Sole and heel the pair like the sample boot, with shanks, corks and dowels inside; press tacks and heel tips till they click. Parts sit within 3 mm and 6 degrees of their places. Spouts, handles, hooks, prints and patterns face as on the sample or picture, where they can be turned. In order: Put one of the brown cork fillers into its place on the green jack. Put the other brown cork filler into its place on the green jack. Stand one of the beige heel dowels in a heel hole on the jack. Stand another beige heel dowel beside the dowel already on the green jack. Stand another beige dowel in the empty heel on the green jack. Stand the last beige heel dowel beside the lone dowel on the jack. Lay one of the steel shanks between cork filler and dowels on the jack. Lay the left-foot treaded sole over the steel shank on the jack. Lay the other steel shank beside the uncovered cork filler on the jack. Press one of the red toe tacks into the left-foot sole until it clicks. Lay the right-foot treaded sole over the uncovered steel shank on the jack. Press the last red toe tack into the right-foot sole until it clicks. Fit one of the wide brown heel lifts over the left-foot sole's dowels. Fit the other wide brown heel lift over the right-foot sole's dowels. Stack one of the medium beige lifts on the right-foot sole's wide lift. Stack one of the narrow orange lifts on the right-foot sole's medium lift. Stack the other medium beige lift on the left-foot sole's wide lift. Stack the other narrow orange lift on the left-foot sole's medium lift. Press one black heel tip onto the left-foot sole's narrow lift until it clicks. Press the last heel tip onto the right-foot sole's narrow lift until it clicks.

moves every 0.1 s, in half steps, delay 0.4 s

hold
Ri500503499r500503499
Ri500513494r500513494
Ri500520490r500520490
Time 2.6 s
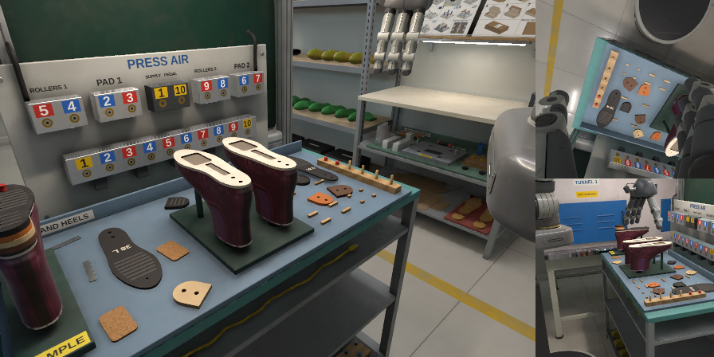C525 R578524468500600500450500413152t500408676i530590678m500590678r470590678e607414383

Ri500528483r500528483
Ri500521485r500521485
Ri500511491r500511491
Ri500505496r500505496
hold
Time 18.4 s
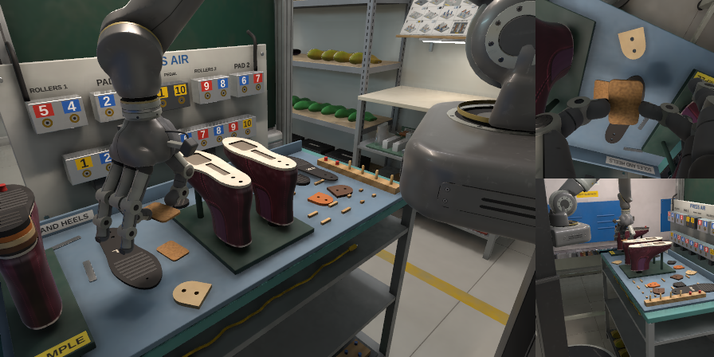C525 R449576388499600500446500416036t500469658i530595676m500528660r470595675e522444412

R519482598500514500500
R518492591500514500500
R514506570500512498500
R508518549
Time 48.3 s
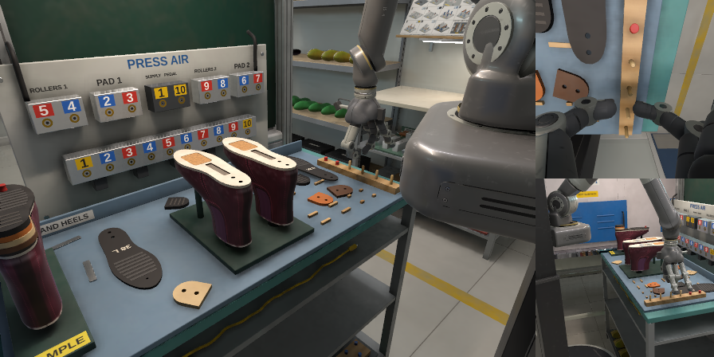C525 R569596495504600503576495565020t500477658i530624658m500521660r470617663e567443438

hold
Rr500505496
R498502500r500505496
R498516502
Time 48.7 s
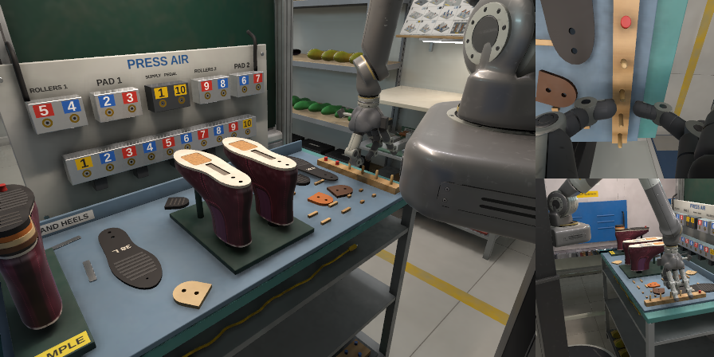C525 R571601496504600504576494565020t500477658i530624658m500521660r470617664e568448442

R498528502
R498528502r500502498
R500522500
R500514498
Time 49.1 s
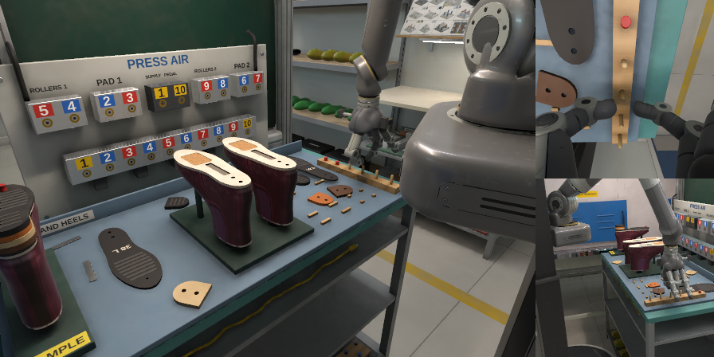C525 R571602496505600504576494565020t500477658i530624658m500521660r470623658e568448442

R500510498
hold
hold
Rt500504500m500496500r500502498
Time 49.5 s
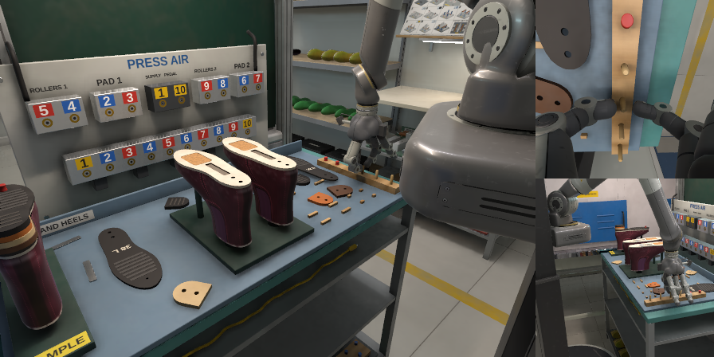C525 R571607497505600504576494565020t500477658i530624658m500521660r470623659e568452444

Rt500505500m500495500
Rm500495500
Rt500504500m500495500
Rt500503500m500495500
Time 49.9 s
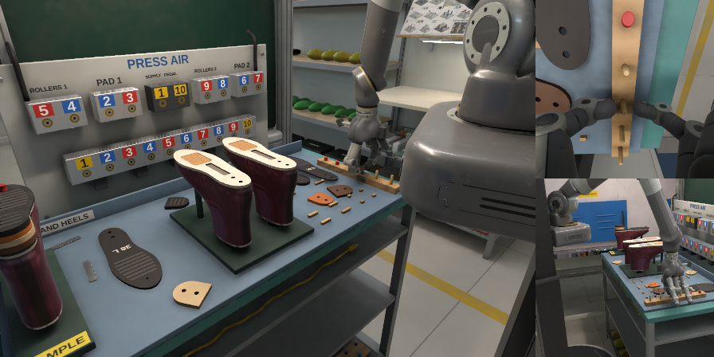C525 R571608497505600504576494565020t500477658i530624658m500521660r470623659e567453445

Rt500503500m500495500
Rt500504500m500495500
Rt500502498i500501499m500495497
Rt500508495i500498502m500486491r500499500
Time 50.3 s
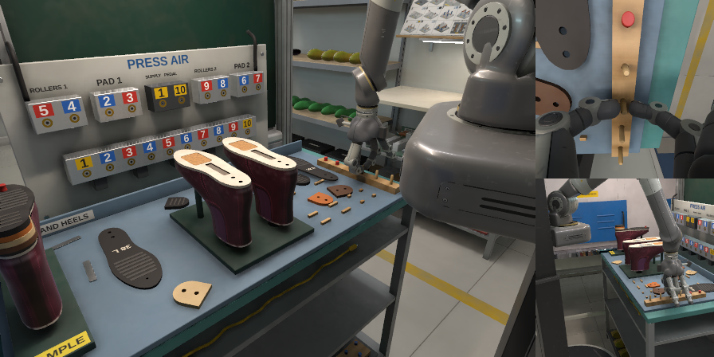C525 R571608497505600504576494565009t500482658i530624658m500514660r470622660e567453445

Rt500513490i500494505m500477483r500496503
Rt500515490i500491507m500475482r500493506
Rt500516490i500491507m500475483r500494504
Ri500492506m500475484r500495503
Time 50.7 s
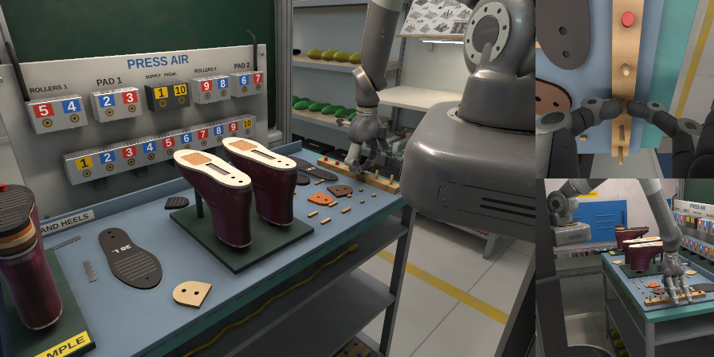C525 R571608497505600504576494565004t500484658i530623658m500511660r470622660e568453445

Ri500492505r500496503
Ri500492505r500492505
Ri500493504m500475483r500493504
R500498500i500493504r500497502
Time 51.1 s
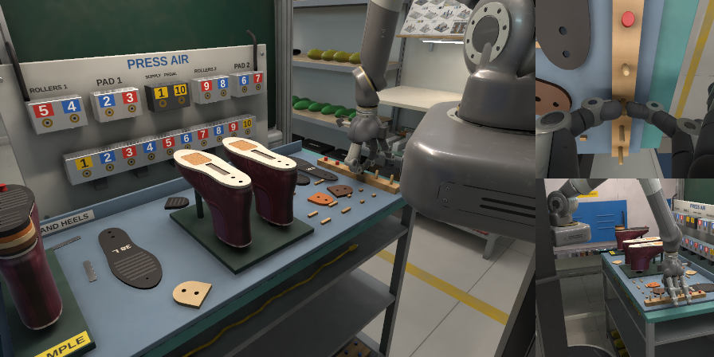C525 R571608497505600504576494565001t500485657i530614666m500510659r470612668e567453445

R500494500i500494503r500497501
R500490500i500495503r500497502
R500488500i500496502r500497501e505490495
R500480500i500496502r500497501e506486491
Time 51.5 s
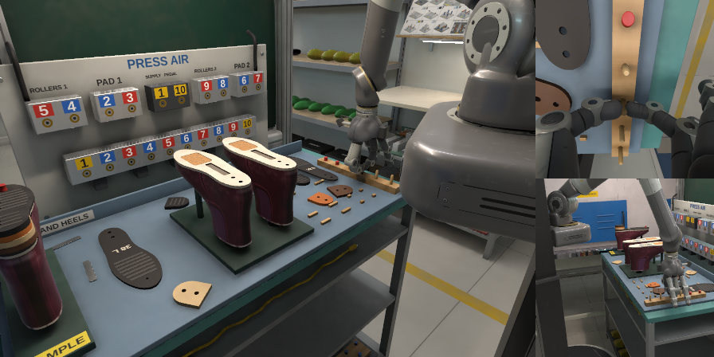C525 R571608497505600504576494565001t500485657i530605672m500510659r470604672e568453445

R498470498e503478484
R490458488r500496502e495466474
R477448473i500498500r500495502e487454463
R463442453e478446450
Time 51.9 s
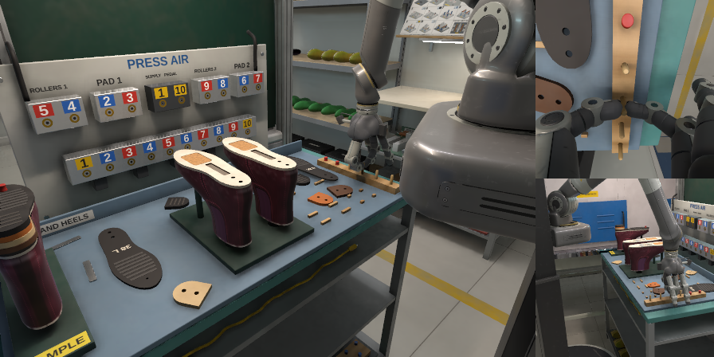C525 R571606497505600504576494565001t500485657i530599675m500510659r470602674e568452444

R449442439e469442441
R441446429e466444436
R438450426e467448434
R436452424e469452432
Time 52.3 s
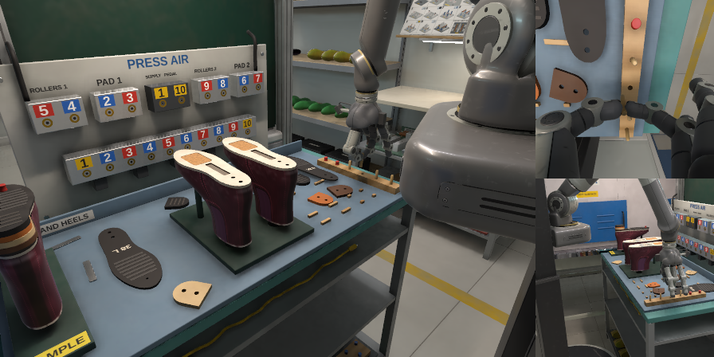C525 R567596492504600504576494565001t500485657i530595676m500510659r470596676e567444438

R436454424e473456431
R436456424e478460430
R436458424e482464429
R437458422e488466428
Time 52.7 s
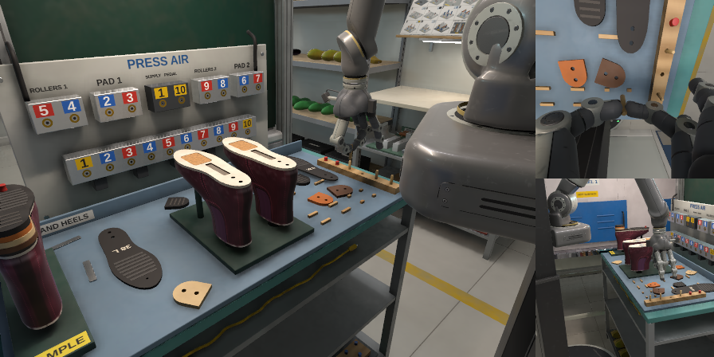C525 R554584476504600505576494565001t500485657i530595676m500510659r470594676e560432424

R437458422e494470429
R436458424e500472433
R434458423e505476438
R434460423
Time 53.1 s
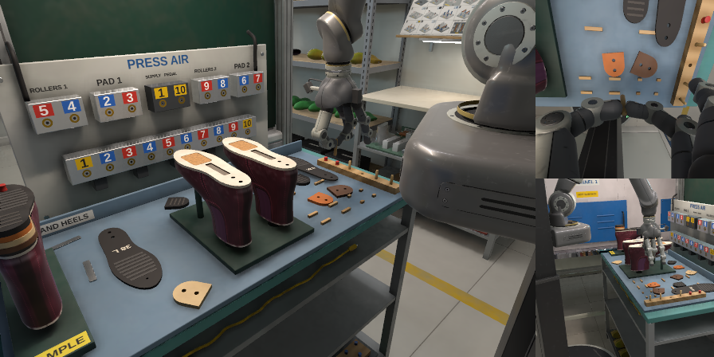C525 R540574459505600505576494565001t500485657i530595676m500510659r470594676e555422408

R437464422
R438470424
R443480431
R454496448
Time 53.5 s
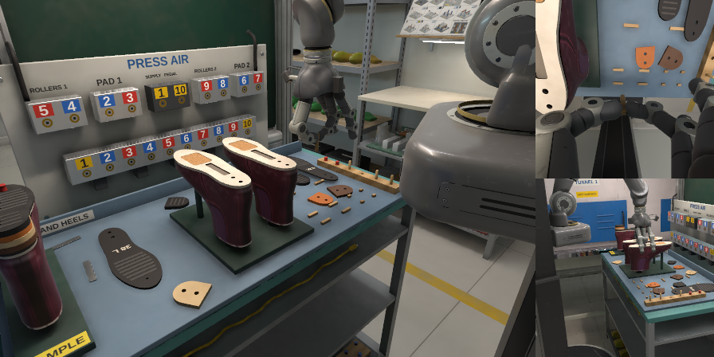C525 R525564441505600505576494565001t500485657i530595676m500510659r470594676e555416392

R467512463
R484520480
R495520493
R498512498
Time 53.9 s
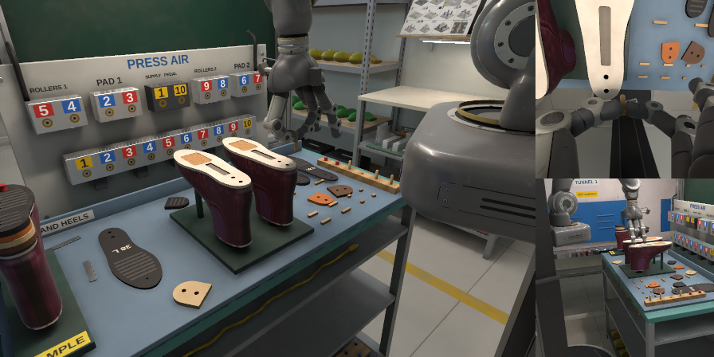C525 R512558425505600505576493565001t500485657i530595676m500510659r470594676e556413381

R500504500
hold
hold
hold
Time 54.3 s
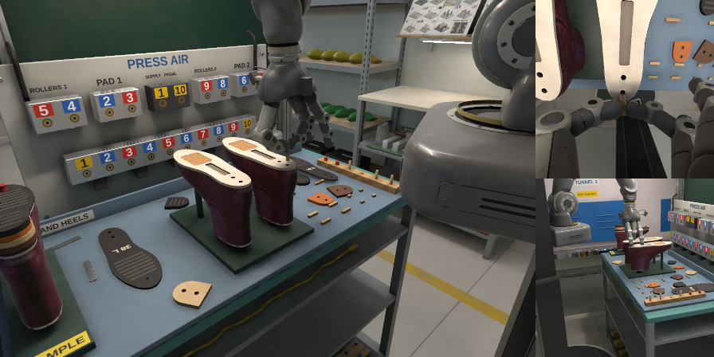C525 R509562421505600504576494565001t500485657i530595676m500510659r470594676e552414382

R500502502
R499504504
R497506504
R498508502
R500510500
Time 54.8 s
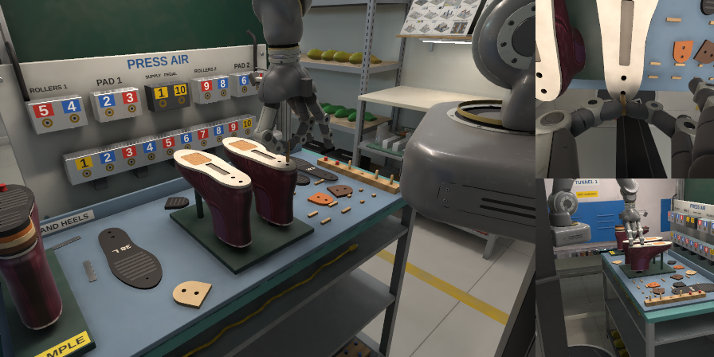C525 R509562421505600504576494565001t500485657i530595676m500510659r470594676e552414382

R500510500
R500508500
R500500500
hold
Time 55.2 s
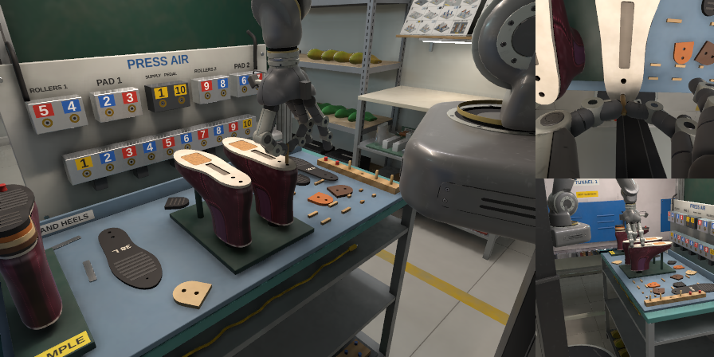C525 R509564422505600504576494565001t500485657i530595676m500510659r470594676e550415383

hold
hold
hold
hold
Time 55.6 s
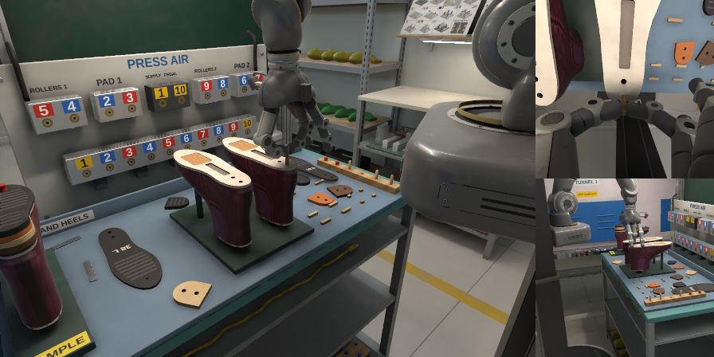C525 R509565422505600504576494565001t500485657i530595676m500510659r470594676e550415383

hold
R500506500
R500512500
R500516500
R500518500
R500518500
R502518500
R502514500
R502508498
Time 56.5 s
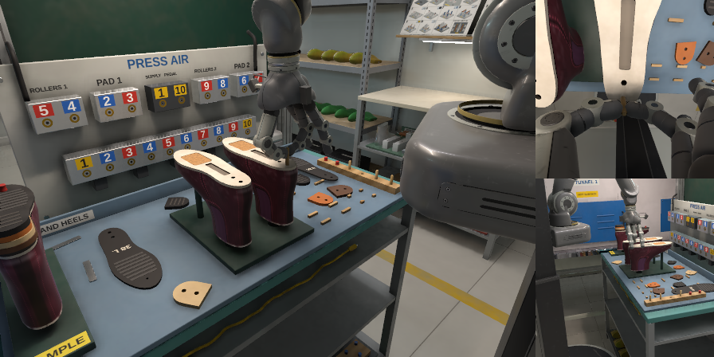C525 R509566422504600504576494565001t500485656i530595676m500510659r470594676e549415384

hold
hold
R502502498t500508496m500487493
R502500498t500500501m500499500
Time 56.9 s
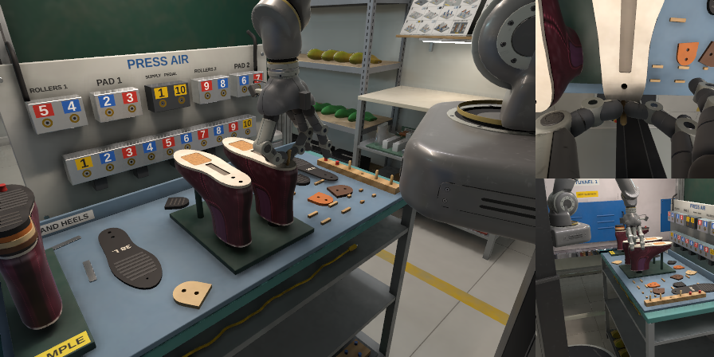C525 R508569422504600504576494565001t500486657i530595676m500510659r470594676e547416385

Rt500498500m500501500
Rt500497500m500503500
Rt500495500m500504500
Rt500492500i500508496m500510500r500509496
Ri500516491r500517491
Rt500497500i500517491r500517490
Rt500501501i500519488m500501501r500516489
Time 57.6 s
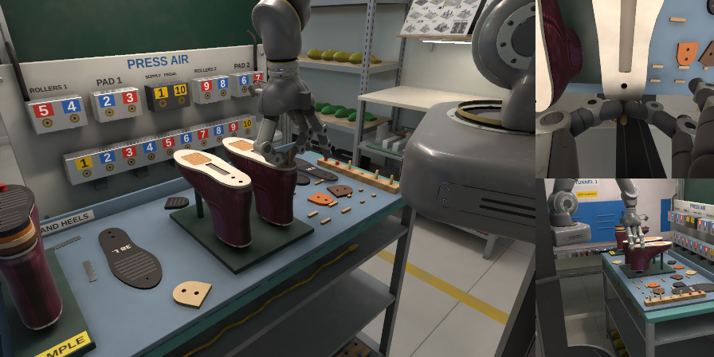C525 R509569422505600504576494565003t500484657i530595676m500511659r470594676e547416385

Ri500514490r500515489
Ri500510492
Rr500507495
R500496500
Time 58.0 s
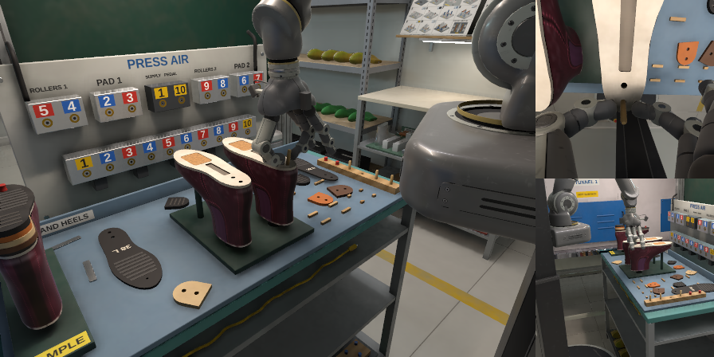C525 R509569422505600504576494565019t500477657i530609669m500520659r470608669e547416385

R500470500r500501499
R500444500i500501499
R503456495497502504500r500502498
R506484493492500509500
